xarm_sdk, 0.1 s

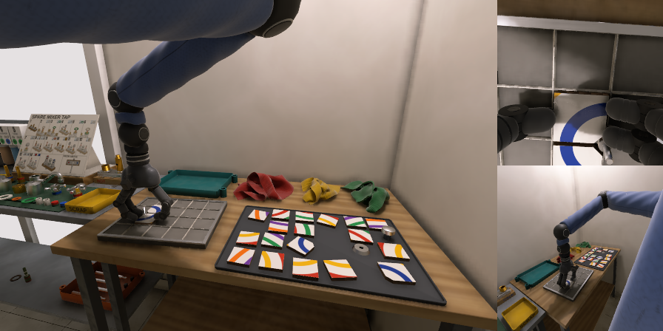R 574 50 27, 0 0 -100, -44 90 0, 47, tips 0 -35 159, 15 34 160, -15 34 160. Base. Camera 225 -571 390, 79 54 -29, 56 -83 -1
arm.set_servo_cartesian([574.0, 49.8, 26.6, 180.0, -0.2, -153.7])
arm.set_gripper_position(260)
arm.move_thumb(0.0, -35.4, 159.3)
arm.move_index(15.2, 33.7, 160.1)
arm.move_middle(-15.2, 33.6, 160.2)
base.move(0.0, 0.0, 0.0)

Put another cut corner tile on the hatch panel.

arm.set_servo_cartesian([574.1, 49.7, 29.2, 180.0, -0.2, -153.7])
arm.set_gripper_position(273)
arm.move_thumb(0.0, -36.1, 159.8)
arm.move_index(15.2, 35.8, 161.6)
arm.move_middle(-15.2, 35.7, 161.8)
